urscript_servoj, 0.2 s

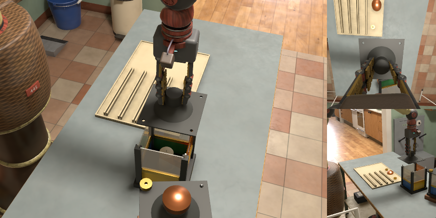R joints 0 28 22 72 0 57 -106, 715 2 276, 1 0 -100, 96 27 1, 42. Torso joints 326. Base. Camera 977 -570 881, -31 62 -72, 88 47 2
servoj([-0.0018, 0.4970, 0.3795, 1.2626, 0.0028, 0.9870, -1.8491])
rq_move(174)
set_torso([0.326])
set_base([0.000, 0.000, 0.0000])

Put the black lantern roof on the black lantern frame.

servoj([0.0124, 0.5034, 0.3906, 1.2704, 0.0054, 0.9676, -1.8744])
rq_move(198)
set_base([0.000, 0.000, -0.0002])
